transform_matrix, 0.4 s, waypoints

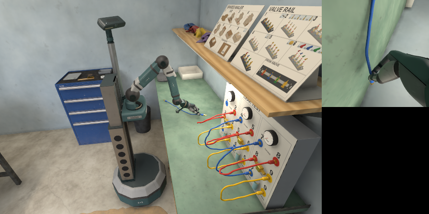R 604 -4 50, 64 -55 -54, 59 80 -13, 0, tips 16 37 126, 16 54 126, 7 44 63. Base. Camera 190 -1246 909, 6 85 -52, 99 -10 -6
matrix: -0.498 0.589 0.637 0.604 0.236 0.799 -0.553 -0.004 -0.834 -0.125 -0.537 0.050; gripper: 0.000; thumb: 0.016 0.037 0.126; index: 0.016 0.054 0.126; middle: 0.007 0.044 0.063
base: 0.000 0.000 0.000

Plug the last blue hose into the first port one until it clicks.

matrix: -0.642 0.387 0.661 0.564 -0.232 0.724 -0.649 -0.092 -0.730 -0.570 -0.376 0.072; thumb: 0.021 0.079 0.102; index: 0.025 0.013 0.101
